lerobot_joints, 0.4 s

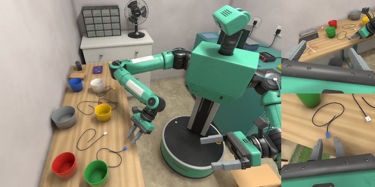R joints 84 45 -86 116 -139 91 88, 647 -222 49, 67 -22 -71, -31 -95 1, 29. L joints 52 29 -23 112 -109 65 -27, 641 92 233, 53 -80 -27, -83 -42 -38, 110. Torso joints 498. Camera 974 48 693, -64 -42 -65, -55 83 0
{"right_j1.pos": 84.4, "right_j2.pos": 45.0, "right_j3.pos": -86.3, "right_j4.pos": 116.5, "right_j5.pos": -138.9, "right_j6.pos": 90.8, "right_j7.pos": 88.3, "right_grip.pos": 26, "left_j1.pos": 51.8, "left_j2.pos": 29.5, "left_j3.pos": -23.3, "left_j4.pos": 112.4, "left_j5.pos": -108.9, "left_j6.pos": 65.0, "left_j7.pos": -26.9, "left_grip.pos": 100, "t1.pos": 498.0}

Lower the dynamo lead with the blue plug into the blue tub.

{"right_j1.pos": 83.3, "right_j2.pos": 44.5, "right_j3.pos": -88.4, "right_j4.pos": 111.5, "right_j5.pos": -140.8, "right_j6.pos": 85.8, "right_j7.pos": 87.1, "right_grip.pos": 26, "left_j1.pos": 51.8, "left_j2.pos": 29.5, "left_j3.pos": -23.3, "left_j4.pos": 112.4, "left_j5.pos": -108.9, "left_j6.pos": 65.0, "left_j7.pos": -26.9, "left_grip.pos": 100, "t1.pos": 498.0}
